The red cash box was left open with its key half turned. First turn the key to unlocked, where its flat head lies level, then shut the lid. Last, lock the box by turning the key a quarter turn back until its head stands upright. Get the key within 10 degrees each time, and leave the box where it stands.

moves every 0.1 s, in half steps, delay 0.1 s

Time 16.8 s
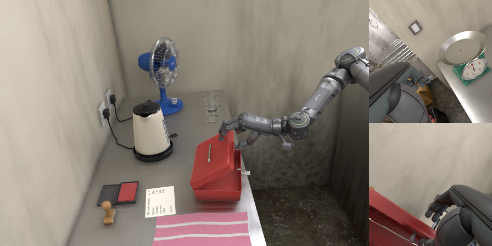C529 R526664499426565517436424512043t517525648i528586649m508585649r488548579l475547571e651622532 L539591258500600500600500501114t518513647i525376648m505376649r485375645l467377622e642536219

R533564499502488526500
R530560496503490524500t500503500
R528554495504492522500
R528542495502494518500
R528530495501496516500
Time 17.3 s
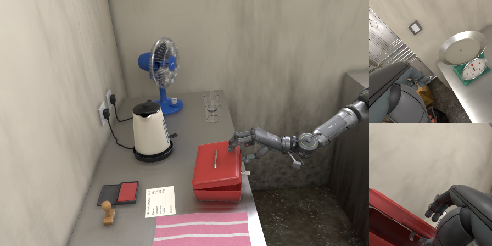C529 R532677498415551512450414507042t519525648i528586649m508585649r488548579l475547571e669652520 L539591258500600500600500501114t518513647i525376648m505376649r485375645l467377622e642536219

R530518496502498511500
R528512495501498508500t499501500
hold
R510502497t499498500
Rt500498500
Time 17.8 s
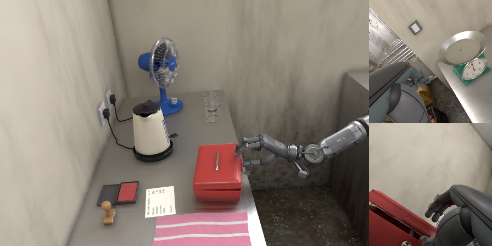C529 R537680498411545511456410505039t518528648i528586649m508585649r488548579l475547571e674657515 L539591258500600500600500501114t518513647i525376648m505376649r485375645l467377622e642536219

Rt500498500
hold
R503498500t500501500
R525502493t500504500i500496500m500496500
R550508484500500503500t500505500
R570532474t500504500i500496500m500496500
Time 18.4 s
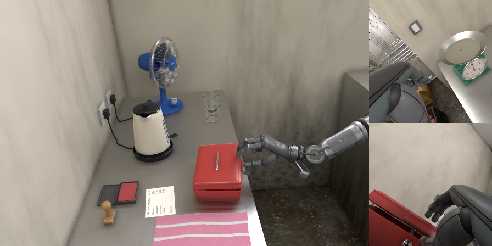C529 R540681497411545511456410505035t518530648i528583649m508582649r488548579l475547571e676656514 L539591258500600500600500501114t518513647i525376648m505376649r485375645l467377622e642536219

R575560467501500506500t500504500i500496500m500496500
R547564472t500503500i500496500m500496500
R512550484t500503500i500496500m500496500
R481526496t500504500i500496500m500496500
R468514504i500496500m500496500
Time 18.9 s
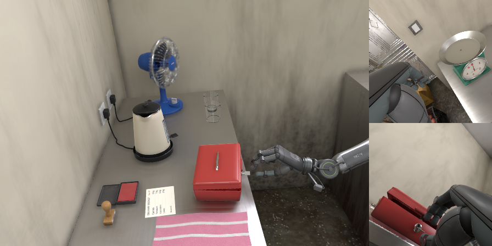C529 R548690492410542512458409505025t518534648i528577649m508577649r488548579l475547571e686666502 L540591258500600500600500501114t518513647i525376648m505376649r485375645l467377622e642536219

R469508505t500504500i500495500m500496500
R476504503t500504500i500495500m500496500
R484502501t500504500i500495500m500496500
R490500500t500504500i500495500m500496500
R493500500t500504500i500495500m500496500
